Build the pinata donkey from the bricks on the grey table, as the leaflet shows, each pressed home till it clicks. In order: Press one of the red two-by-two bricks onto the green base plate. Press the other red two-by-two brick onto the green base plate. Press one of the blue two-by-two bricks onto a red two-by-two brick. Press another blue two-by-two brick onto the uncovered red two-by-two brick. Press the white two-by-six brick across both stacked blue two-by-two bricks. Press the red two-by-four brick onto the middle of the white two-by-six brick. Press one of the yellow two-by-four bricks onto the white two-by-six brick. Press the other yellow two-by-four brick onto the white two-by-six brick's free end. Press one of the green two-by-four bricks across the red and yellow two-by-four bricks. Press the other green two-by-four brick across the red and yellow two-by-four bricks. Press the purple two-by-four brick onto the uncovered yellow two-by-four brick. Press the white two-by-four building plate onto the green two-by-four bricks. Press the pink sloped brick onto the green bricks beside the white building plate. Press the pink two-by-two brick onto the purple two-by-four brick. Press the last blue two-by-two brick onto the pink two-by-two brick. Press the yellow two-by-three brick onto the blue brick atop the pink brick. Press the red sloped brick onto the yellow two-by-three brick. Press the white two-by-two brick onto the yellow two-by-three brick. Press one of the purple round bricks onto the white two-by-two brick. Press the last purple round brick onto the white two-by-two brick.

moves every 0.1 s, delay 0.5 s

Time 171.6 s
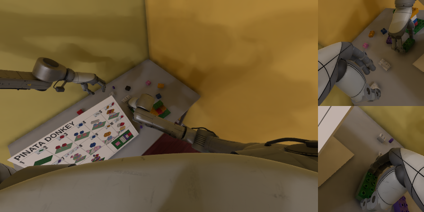C560 R459673340500600500423500564058t513513634i525587635m507587635r489546560e553637281 L408636354500600500414500449042t514478634i526420635m507420635r489457571e355532282

R511466499499483500500t502526496i499488499e524474540
R514471498499482500500t502525496m499487497
R516474497499481500500t502526496
R518477497499481500500t502527495m500486497
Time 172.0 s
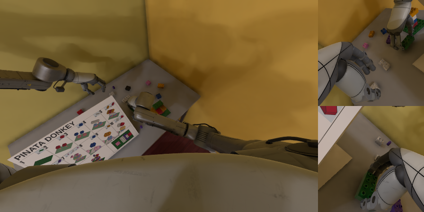C560 R459666340500600501422500563058t512513634i526587635m507587635r489546560e557634287 L408636354500600500414500449042t514478634i526420635m507420635r489457571e355532282

R519480497499482500500t502530495i499486498m500485497
R521482497499482500500t502534493i499484498m500483496
R521484497499481501500t503535492i499483497m499482495
R522486497499481501500t503535492
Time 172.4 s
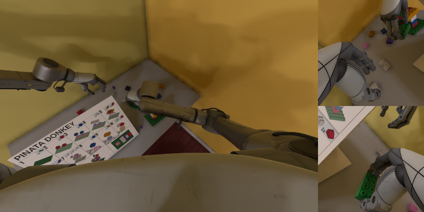C560 R463653339500600501410500543058t512513634i526587636m507587635r489546560e567624303 L408636353500600500414500449042t514478634i526420635m507420635r489457571e355532282

R523487497500482500500t503535493
R524488497500482500500t503534493i498484498m499483496
R524490497499481500500t502533493i498485498
R525492497499481500500t502531494i498486498m499485496
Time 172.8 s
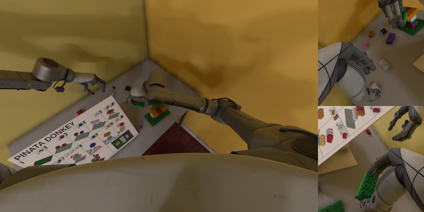C560 R470644338500600501402500517058t512513634i526587636m507587635r489546560e576616311 L408636353500600500414500449042t514478634i526420635m507420635r489457571e355533282

R526493496499482500500t502529495i499487498m499486497
R528495496499482500500t502528495
R529497496499481499500t502527495i499488498
R529503496499482499500t502527495
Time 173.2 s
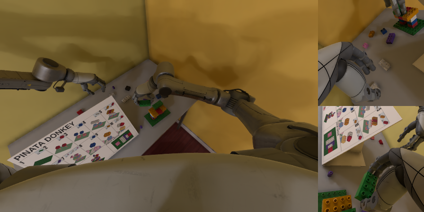C560 R479639337500600501400500490058t512513634i526586635m507587635r489546560e586607316 L408636353500600500414500449042t514478634i526420635m507420635r489457571e355533282

R528510497500483500500t502527496m500486497
R522515497500485500500t502530495i499486499m500485497
R513517498499488500500t502532494i499485498m500484496
R505513499499493500500t502533493
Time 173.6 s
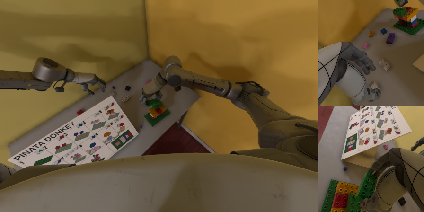C560 R490637336499600501407500464058t512513634i525587635m507587635r489546560e594598319 L408636353500600500414500449042t514478634i526420635m507420635r489457571e355533282

R502506499t502533493
Rt502533493
Rt502532494
Rt502531494
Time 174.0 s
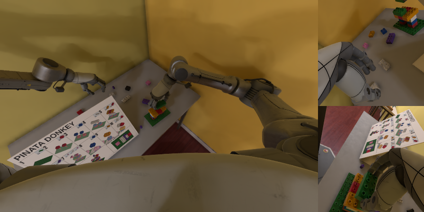C560 R501640335500600501418500442058t512513634i525587635m507587635r489546560e600595318 L408636353500600500414500449042t514478634i526420635m507420635r489457571e355533282

R500501499500500499500t502531494i499486498
R499503500499500498500t502530494
R498506500t502529495m499485497
R499511499t502529495
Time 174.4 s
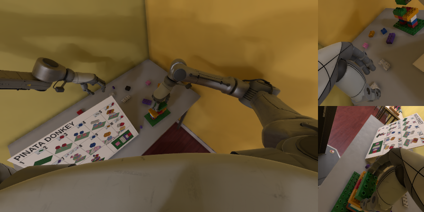C560 R502644335500600500422500437058t512513634i526587635m507587635r489546560e599595318 L408636353500600500414500449042t514478634i526420635m507420635r489457571e355533282

R500512499t502529495i499487499
R501511500t502529495
R501508500t502528495
R501506499t502529495
R500503499t502529495
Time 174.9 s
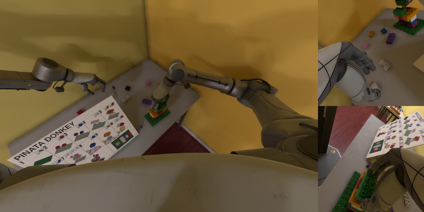C560 R501646335502600499422500437058t512513634i526587635m507587635r489546560e598596319 L408636353500600500414500449042t514478634i526420635m507420635r489457571e355533282

Rt502530495i499486498
Rt502530495
Rt502530495
Rt502528495i499487498m500486497
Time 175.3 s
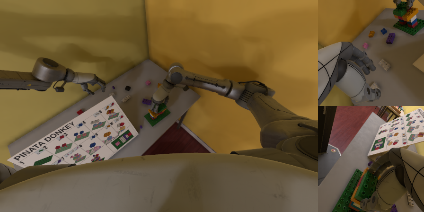C560 R501651335502600499422500437058t512513634i526587636m507587635r489546560e597598318 L408636353500600500414500449042t514478634i526420635m507420635r489457571e355533282

Rt501514499i499494500m500493499
R501499499t500501500i500501500m499500500
Rt500499500m500501500
Ri500501500m500501500
Rt500499500i500501500m500501500
Ri500501500m500501500
R501495499t499496500i500505500m500505500r500499501
R501489499i500505500m500505500r500498505
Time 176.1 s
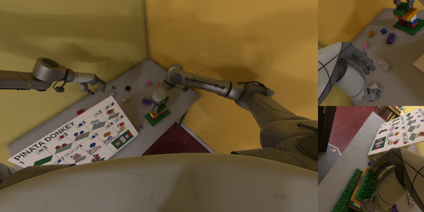C560 R501651335502600499422501437061t512511634i526588636m507588636r489546560e597598318 L408636353500600500414500449042t514478634i526420635m507420635r489457571e355533282

R498486496t500498500r500499506
R492487490500500501500r500499506
R487492484501500501500t500501500r500499506
R484498481501500501500r500499505
R487503484t500501500
R493506491
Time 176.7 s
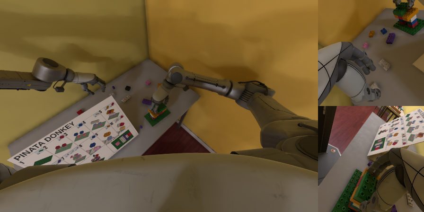C560 R501649335501600499422501437069t512507634i526592636m507592636r489545561e597597318 L408636353500600500414500449042t514478634i526420635m507420635r489457571e355533282

R498508496r500500501
R501509499
R502511500
R502513501t501504501
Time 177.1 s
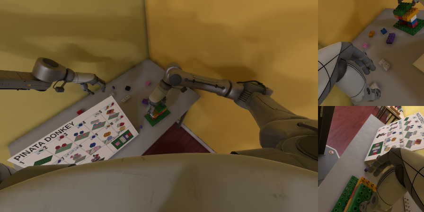C560 R496646330501600500422500437070t512507634i526594636m507594636r489544569e595598319 L408636353500600500414500449042t514478634i526420635m507420635r489457571e355533282

R503515502
R503517502t501504501
R503518502497499502500t501504501
hold
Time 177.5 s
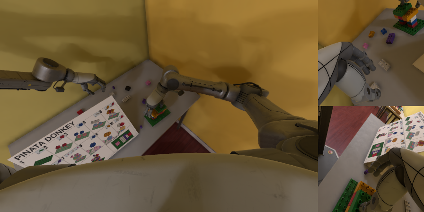C560 R493648328501600501422501437072t511505633i526594636m507594636r489544571e593600319 L408636354500600501414500449042t514478634i526420635m507420635r489457571e355533282

Rt501505501
hold
hold
R504516500
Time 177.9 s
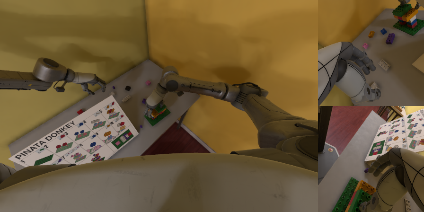C560 R493649329502600504422504438071t511506633i526594636m507594636r489544571e593600320 L408636354500600501414500449042t514478634i526420635m507420635r489457571e355533284

R505515497
R506515496t501505502
hold
hold
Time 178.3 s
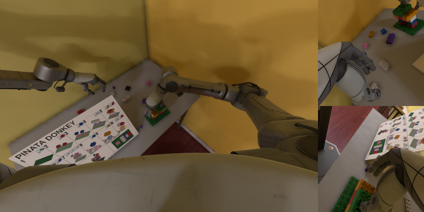C560 R493649330503600505421506438070t512508633i526594636m507594636r489544571e592600320 L407636355500600501414500449042t514478634i526420635m507420635r489457571e355533284

hold
R505514498t501506501
R503505500
R501494502494501503500t501507501
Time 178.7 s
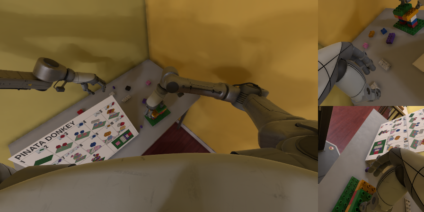C560 R494649328503600506422506438071t511507634i526594636m507594636r489544571e594600319 L408636354500600500414500449042t514478634i526420635m507420635r489457571e355533283

R499484503495504503500t501506500
R498477504497507503500t500500499
R495478513499512502500t499496499
R491483524499516501500t499495499
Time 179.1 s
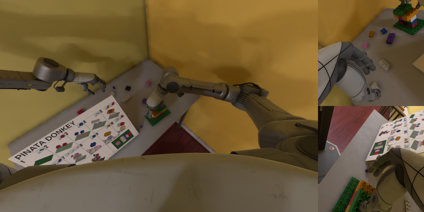C560 R494649328503600505423505437071t511507634i526594636m507594636r489544571e594600319 L408636354500600501414500449042t514478634i526420635m507420635r489457571e355533283

R489491530499518500500
R489499531500519501500
R490504529501520501500
R491507526501520500500
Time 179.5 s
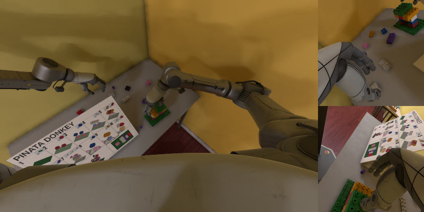C560 R493642329500600501418501443065t512513635i526594636m507594636r489544571e594598319 L408636353500600500414500449042t514478634i526420635m507420635r489457571e355532281

R492510524501519500500
R492513524501519500500
R492517524501520500500
R492521523501520500500
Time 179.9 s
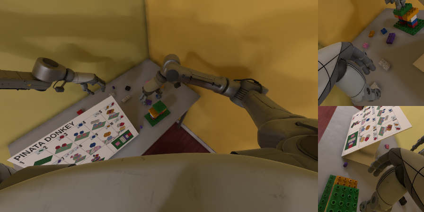C560 R488639342500600500406500467069t512508634i526594636m507594636r489544571e592597321 L408636353500600500414500449042t514478634i526420635m507420635r489457571e355532281

R493526519501519500500
R495529515502518500500
R497529508502515500500
R499524503502510501500
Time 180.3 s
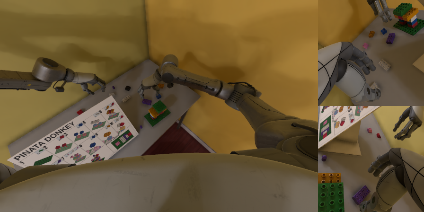C560 R484644353500600499400500495070t512508634i526594636m507594636r489544571e588602320 L408636353500600500414500449042t514478634i526420635m507420635r489457571e355532282

R500514500501505501500
R501506499501502500500
hold
hold
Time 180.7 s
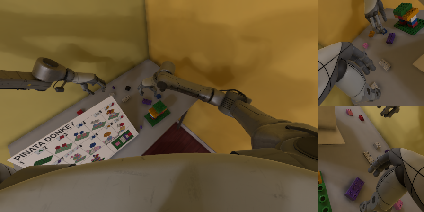C560 R481655361500600499403500522070t512508634i526594636m507594636r489544571e582609315 L408636353500600500414500449042t514478634i526420635m507420635r489457571e355532281

R497502497t500498500i500502500m500501500
R493506496t499497500i500503500m500503500
R492511495
R493515495
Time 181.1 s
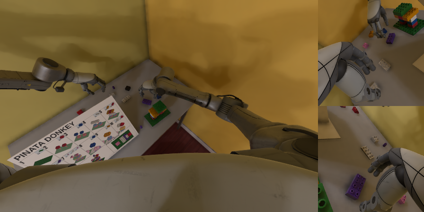C560 R481660362500600500404500529070t512508634i526594636m507594636r489544571e580614311 L408636353500600500414500449042t514478634i526420635m507420635r489457571e355532282

R496518496
R499519498
R500515499
R501510499
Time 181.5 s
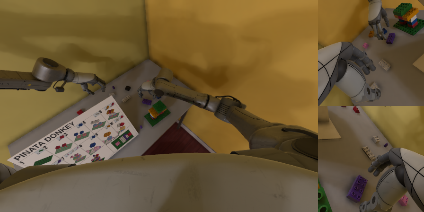C560 R478662361500600500404500529073t511506634i526596636m507596636r489544571e579615311 L408636353500600500414500449042t514478634i526420635m507420635r489457571e355532282

R501505499
hold
hold
hold
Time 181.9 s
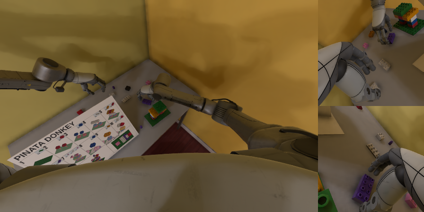C560 R477670360500600500404500529075t511506634i526596636m507597636r489544571e576618309 L408636353500600500414500449042t514478634i526420635m507420635r489457571e355532282

R501501499t501504500i500497500m500497500
R501502499t501507500i500494500m500493500
Rt502510500i500491500m500490500
R501499499t501504500i500490500m500494500
Rt500509500i499496500m500496499r500500499
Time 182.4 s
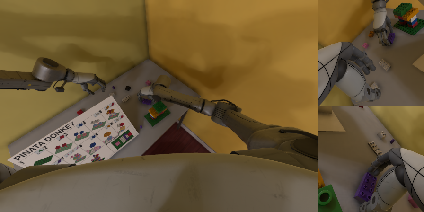C560 R477672360500600500404500529075t511506634i526596636m507597636r489544571e576618308 L408636353500600500414500449042t514478634i526420635m507420635r489457571e355532282

Rt502524496i499491499m500490497r500500497
Rt503540491i498485498m499484496
Rt503540490i499482497m499482495r500500497
R501497499t504540489i498478496m499478494r500500497
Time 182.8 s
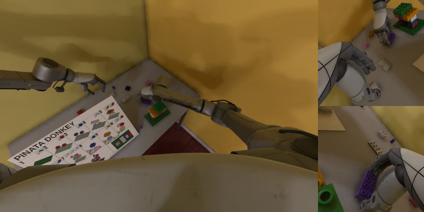C560 R477673360500600500404500529062t512512634i526590636m507589636r489544571e575619308 L408636353500600500414500449042t514478634i526420635m507420635r489457571e355532282

R501489499t503540489r500500497
R501479499500501500500t503540489i498479497m500479495r500500497
R500466500500504500500t503538490i499480497m500480495r500501497
R501456500500508500500t502534492i499482498m499482496r500501497
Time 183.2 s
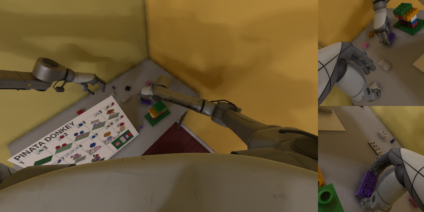C560 R477673360500600500404500529058t513515634i525589636m507589635r489544569e576619308 L408636353500600500414500449042t514478634i526420635m507420635r489457571e355532282

R503450497500512500500t502530493i499485498m499485497r500501497
R505450492500514500500t501527495i498486499r500501497
R509455482500516500500t501526496i499487499m500487498
R513463471500518500500t501525496r500501499
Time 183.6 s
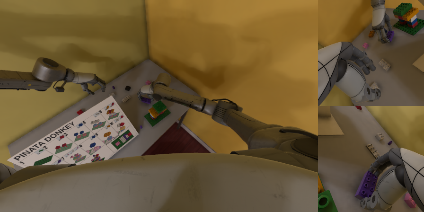C560 R477667360500600500405500530057t513515634i525588635m507588635r489544565e576618309 L408636353500600500414500449042t514478634i526420635m507420635r489457571e355532282

R517476461499518500500t501525496
R519489455499517500500t501527495
R519502454499516499500t502533493i498484498m499484497
R517511457500514499500t503538490i498482497m499481495
